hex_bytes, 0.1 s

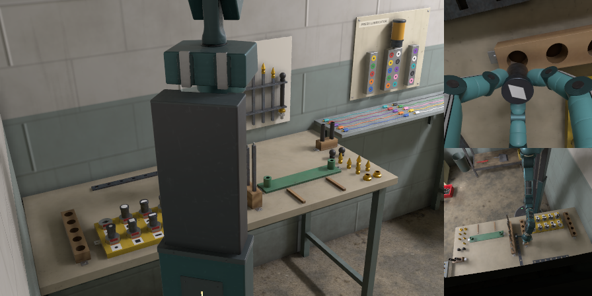R -145 893 1748, 0 100 0, -25 0 -97, 23, tips 0 -21 151, 18 10 152, -16 9 151. Base. Camera 990, -1 42 91, 100 3 0

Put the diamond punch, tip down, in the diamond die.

75A8BD7C57CE81A868F11800800800800800800800800800800800800
